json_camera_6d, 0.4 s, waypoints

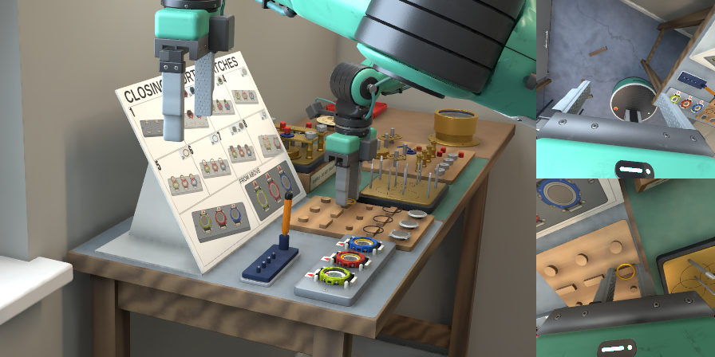R 145 31 1625, -4 95 30, 55 -23 80, 33. L -87 -68 982, -4 95 30, 19 -29 94, 110. Base. Camera 545, 4 -95 -30
{"right": {"position": [0.145, 0.031, 1.625], "rotation": [-0.836, -0.201, 0.510, 0.546, -0.232, 0.805], "gripper": 0.033}, "left": {"position": [-0.087, -0.068, 0.982], "rotation": [-0.981, -0.094, 0.167, 0.188, -0.289, 0.939], "gripper": 0.110}, "base": [0.000, 0.000, 0.000]}

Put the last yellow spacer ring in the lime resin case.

{"right": {"position": [0.145, 0.032, 1.625], "rotation": [-0.836, -0.207, 0.508, 0.546, -0.234, 0.804], "gripper": 0.026}, "left": {"position": [-0.087, -0.068, 0.982], "rotation": [-0.981, -0.095, 0.167, 0.188, -0.289, 0.939], "gripper": 0.110}, "base": [0.000, 0.000, 0.000]}
